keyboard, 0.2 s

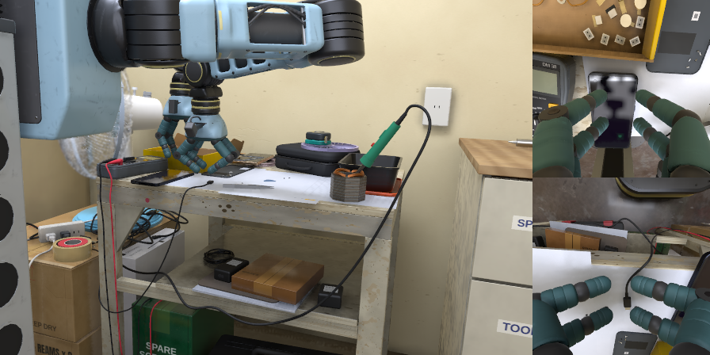R -121 192 979, 2 100 8, -97 0 25, 17, tips 19 -17 109, 19 16 110, -19 16 109, -19 -17 109. L -200 163 1098, -2 100 -7, 94 -1 -33, 30, tips 19 23 131, 19 -23 131, -19 -23 132, -19 23 131. Base. Camera 841, 1 19 98, 100 -3 0

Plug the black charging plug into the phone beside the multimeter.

R> d2 s1 L> d2 s1 B -3 -28 -1.1
